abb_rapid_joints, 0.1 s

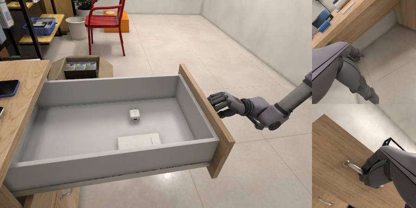R joints -58 21 87 20 71 1, 130 -409 48, 89 0 -45, 45 0 89, 0, tips 14 44 123, 21 53 125, 5 50 123, -11 53 122, -31 60 109. L joints 0 24 107 21 -70 8, 492 387 81, 0 0 -100, -100 0 0, 96, tips 15 12 123, 26 -105 124, 5 -106 125, -16 -106 122, -40 -102 103. Torso joints 290. Camera 444 35 498, -20 -75 -63, -98 21 7
T_ROB_R: MoveAbsJ [-58.4,20.8,86.7,20.4,71.4,1.0], vmax, fine, tool0;
T_ROB_R: g_MoveTo 0.0;
T_ROB_R: Set_thumb [14.5,43.8,122.8];
T_ROB_R: Set_index [21.0,53.2,124.9];
T_ROB_R: Set_middle [5.0,49.7,123.3];
T_ROB_R: Set_ring [-11.2,52.5,122.3];
T_ROB_R: Set_little [-30.8,60.1,109.4];
T_ROB_L: MoveAbsJ [0.5,24.5,107.5,20.8,-69.6,7.6], vmax, fine, tool0;
T_ROB_L: g_MoveTo 96.0;
T_ROB_L: Set_thumb [15.0,12.0,123.1];
T_ROB_L: Set_index [25.9,-105.4,124.4];
T_ROB_L: Set_middle [5.0,-106.2,125.3];
T_ROB_L: Set_ring [-16.1,-106.3,121.7];
T_ROB_L: Set_little [-39.7,-102.0,103.2];
Set_torso [290.3];

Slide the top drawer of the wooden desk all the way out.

T_ROB_R: MoveAbsJ [-60.3,20.4,85.4,20.2,74.4,1.6], vmax, fine, tool0;
T_ROB_R: g_MoveTo 0.6;
T_ROB_R: Set_thumb [19.7,75.1,105.0];
T_ROB_R: Set_index [19.9,35.0,116.3];
T_ROB_R: Set_middle [5.0,43.5,119.9];
T_ROB_R: Set_ring [-10.3,46.0,119.3];
T_ROB_R: Set_little [-30.6,58.2,109.1];
